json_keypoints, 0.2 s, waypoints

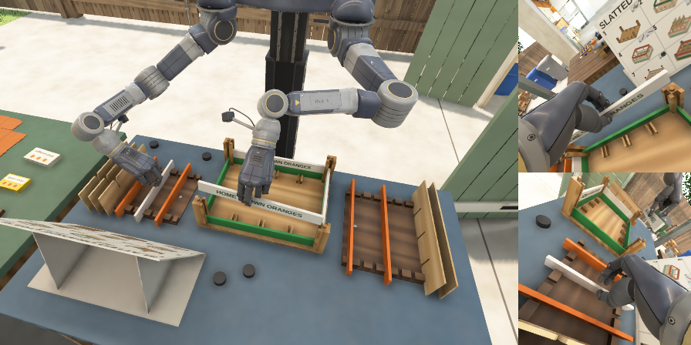R 520 -314 63, 1 7 -100, 1 100 7, 14, tips 15 32 124, 23 61 125, 6 62 125, -10 41 66, -22 39 60. L 590 28 175, 11 -4 -99, -99 1 -11, 3, tips 15 -38 124, 24 -56 125, 6 -56 125, -10 -42 56, -22 -42 51. Base. Camera 1024 159 749, -67 -16 -73, -24 97 1
{"right": {"points": [518.9, -322.3, 182.6, 519.5, -331.4, 61.7, 519.8, -297.4, 64.0], "thumb": [14.8, 32.3, 124.4], "index": [23.4, 61.1, 125.3], "middle": [6.4, 61.8, 125.0], "ring": [-10.0, 40.7, 65.7], "little": [-21.7, 38.9, 59.9]}, "left": {"points": [576.2, 32.5, 293.9, 578.6, 27.9, 173.5, 601.2, 27.5, 176.1], "thumb": [15.1, -38.1, 124.1], "index": [24.0, -55.7, 125.0], "middle": [6.2, -56.0, 124.7], "ring": [-10.5, -41.9, 56.2], "little": [-22.0, -42.1, 50.6]}, "base": [0.0, 0.0, 0.000]}

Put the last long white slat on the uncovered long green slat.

{"right": {"points": [518.5, -321.0, 184.0, 519.0, -330.0, 63.1, 519.2, -296.2, 65.3], "thumb": [14.6, 32.3, 124.5], "index": [23.4, 61.0, 124.9], "middle": [6.4, 62.0, 124.7], "ring": [-10.1, 40.8, 65.2], "little": [-21.3, 39.7, 59.5]}, "left": {"points": [576.7, 30.5, 288.5, 580.5, 25.8, 168.2, 600.3, 25.8, 170.5], "thumb": [17.1, -57.8, 116.3], "index": [21.3, -46.8, 121.2], "middle": [5.2, -47.7, 120.3], "ring": [-10.7, -42.1, 56.1], "little": [-21.4, -41.7, 50.9]}, "base": [0.1, 0.0, 0.000]}
